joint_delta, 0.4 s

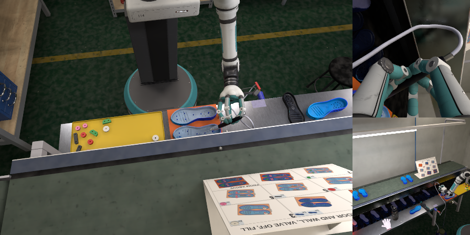R joints -39 59 103 54 -69 55, 679 263 179, 97 -18 -17, -11 -93 36, 16, tips 0 -10 139, 11 -10 141, 9 17 143, -8 18 144, -11 -10 141. Torso joints 764. Base. Camera 1037 -18 1035, -43 6 -90, 15 99 0

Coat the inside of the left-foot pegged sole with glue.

R579492586398462412485t501509493i491526488m497468479r499466479l511520489
